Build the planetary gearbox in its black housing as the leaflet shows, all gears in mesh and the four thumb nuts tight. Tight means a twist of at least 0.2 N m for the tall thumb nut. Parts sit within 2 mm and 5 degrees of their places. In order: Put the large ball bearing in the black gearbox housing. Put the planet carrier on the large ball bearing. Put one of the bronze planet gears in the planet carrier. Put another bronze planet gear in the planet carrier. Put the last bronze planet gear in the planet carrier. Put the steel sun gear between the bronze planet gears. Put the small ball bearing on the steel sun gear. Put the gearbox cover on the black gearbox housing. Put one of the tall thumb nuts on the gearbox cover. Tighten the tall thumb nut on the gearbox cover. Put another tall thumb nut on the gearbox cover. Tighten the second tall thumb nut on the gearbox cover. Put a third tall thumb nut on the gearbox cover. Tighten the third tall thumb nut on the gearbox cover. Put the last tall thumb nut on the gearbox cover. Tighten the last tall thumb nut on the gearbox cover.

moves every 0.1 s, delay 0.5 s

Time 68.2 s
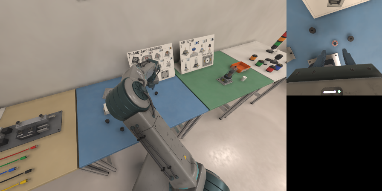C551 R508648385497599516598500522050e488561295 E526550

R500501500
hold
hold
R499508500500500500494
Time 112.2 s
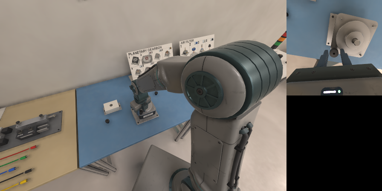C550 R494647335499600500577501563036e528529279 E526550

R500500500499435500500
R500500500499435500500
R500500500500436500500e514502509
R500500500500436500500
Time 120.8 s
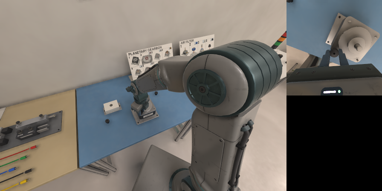C550 R494647335500600500559500581028e529529280 E526550

R498479510500486500513
R496484523500467500500
R493493535500450500500
R492498541499441500500
R492500543499439500500
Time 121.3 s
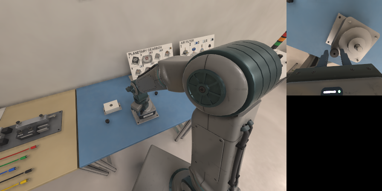C550 R494646335500600500559500581035e530529279 E526550

R491503544500438500500
R491506543500438500500
R491509542500438500500
R492513543500438500500e508533541
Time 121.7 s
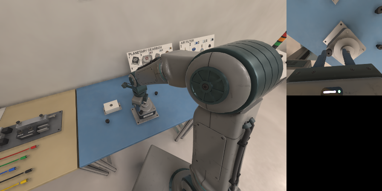C550 R493640343500600500523500597048e531530282 E526550

R491517544500437500500e508538542
R492521543500438500500
R491524543500438500500
R491526542500439500500
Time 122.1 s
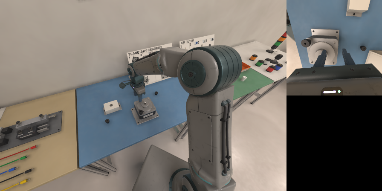C550 R489641360500600500441500580048e533539298 E526550

R491525541500441500500
R493522534500450500500
R495515524501464500500
R497508513501479500500
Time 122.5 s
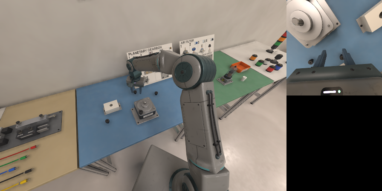C550 R486647378500600499400500506048e535554314 E526550

R498503505501491500500
hold
R500500500
hold
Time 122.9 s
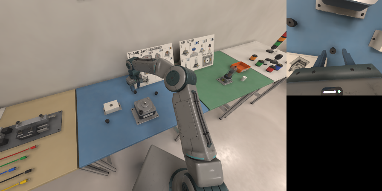C550 R483657394500600499426500433048e533573327 E526550

hold
hold
R500505500500500500492
R499512500
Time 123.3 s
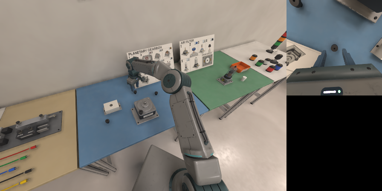C550 R482660398500600500440500420048e532578329 E526550

R499518500
R498519500
R499518500
R500516500
R500510500
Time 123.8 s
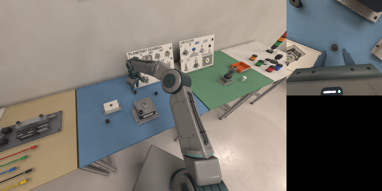C550 R482660398500600500440500420046e532578329 E526550

R500503500500500501460
hold
R501500500
hold
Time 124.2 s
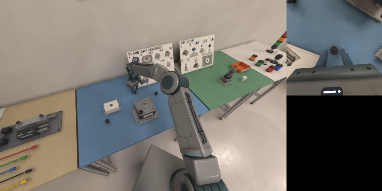C550 R481667398501600500440500420040e531581330 E526550

R501498499500498500500
R503488496500490500500
R507477492500479500500e515484496
R512471486500462500500e524478494
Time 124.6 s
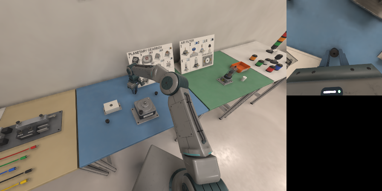C550 R481670398500600500440500420026e531583331 E526550

R517472481500449499500e531476492
R519473478500442499500
R519473477499440499500
R519473477499439500500
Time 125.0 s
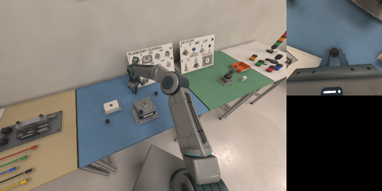C550 R482669397500600500444500417026e532581330 E526550

R519473477499439500500e534484489
R519473477499440499500e534487489
R519475478499440499500
R518479478499440500500
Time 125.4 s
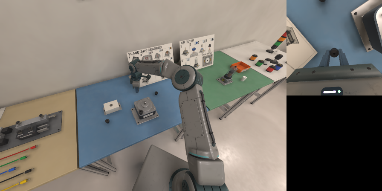C550 R488657390500600501504501400026e543572327 E526550

R519484477499440500500
R519491477499440500500e533501491
R519497478500439499500e533506494
R519502478499439499500e533510495
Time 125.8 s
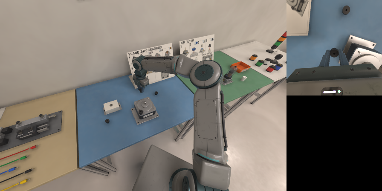C550 R495646381500600500578500437026e557565323 E526550

R518503479499444500500e530510495
R511503486499464500500e519508497
R505501495500485500500
hold
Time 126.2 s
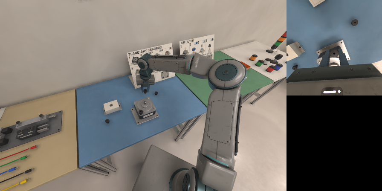C550 R504640371500600500596500527026e573563318 E526550

hold
hold
R495501503
R490502506
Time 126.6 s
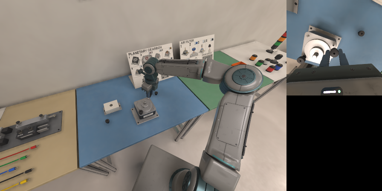C550 R509641364500600500563500578026e581565316 E526550

R491504505
R497505502
R500507500
R500507500
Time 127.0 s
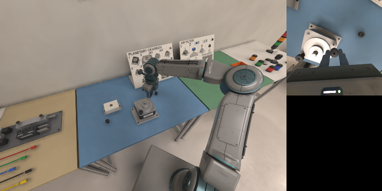C550 R509641364500600500561500579026e581566316 E526550

R500508500
R501508500
hold
hold
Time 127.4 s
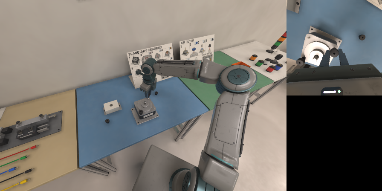C550 R507642366500600500561500579026e579567318 E526550

hold
R499501500500524500500
R499501500501549500500
R500501500501563500500e488481492
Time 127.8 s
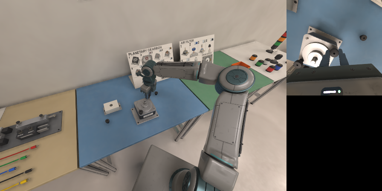C550 R507646366500600500561500579026e579568319 E526550

R500501501501564500500
R500500501501564500500
R500500501501565500500
R500500500501565500500
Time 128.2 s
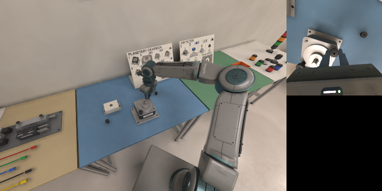C550 R507646366500600500576500565026e578567319 E526550

R500500500501564500500e484483490
R501500500501564500500
R501500500501564501500
R501500500501564500500
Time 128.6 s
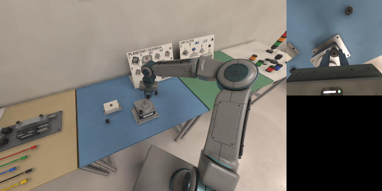C550 R507646366500600500598500482026e573559315 E526550

R501500500501564500500
R501500500501564500500
R501500499501564500500
R501500499500564500500e482490492
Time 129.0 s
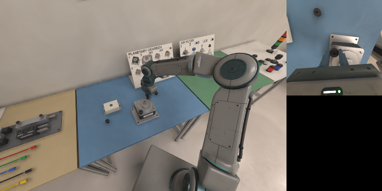C550 R507646366500600500537500407026e564550310 E526550

R501500499500564500500
R501500499500564500500
R501500499500564500500
R501499499500564500500
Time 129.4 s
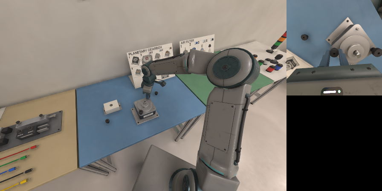C550 R507646366500600500460500408026e558546307 E526550

R501499499500564500500
R501499499500564500500e484496493
R501499499500564500500
R500499499500564500500
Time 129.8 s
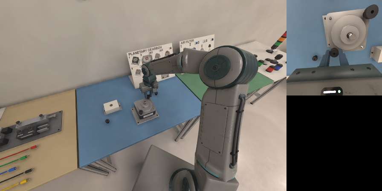C550 R507646366500600500404500473026e550542303 E526550

R500499499501564500500
R500499499501565500500
R500499499500564500500
R500499499500564500500
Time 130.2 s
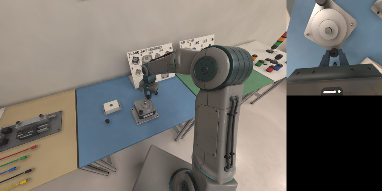C550 R507646366500600500419500559026e543540301 E526550

R500499499501564500500e486498495
R500499499501564500500
R501499499500560500500
R501499500500539499500
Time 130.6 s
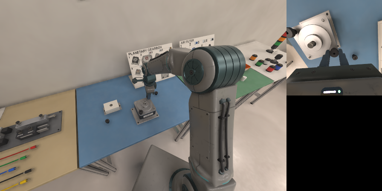C550 R507646366500600500496500600026e536538298 E526550

R501499500500516499500
hold
hold
R501499500500500500510
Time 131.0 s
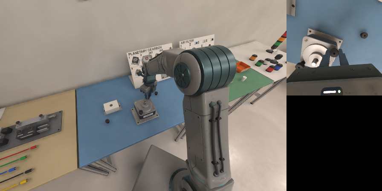C550 R507646366499600500575500566026e530538296 E526550

hold
hold
hold
R499500499500496499500
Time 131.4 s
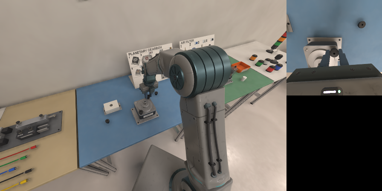C550 R507646366500600500589500546026e527538295 E526550

R500500499500475500500
R500500500500452500500
R501500500500439500500
R500500500500436500500
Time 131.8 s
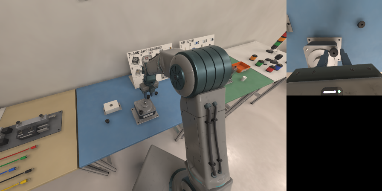C550 R507646366499600500589501546036e527538295 E526550

R499500500499436500500
R500500500499436500500
R500500500500436500500
R500500500500436500500
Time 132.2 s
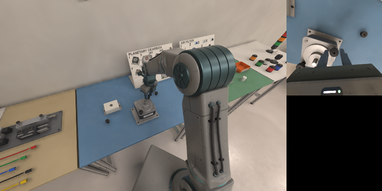C550 R507646366500600500561500579036e529538296 E526550

R500500500499436500500
R500500500499436500500
R500500500500436500500
R500500500500436500500
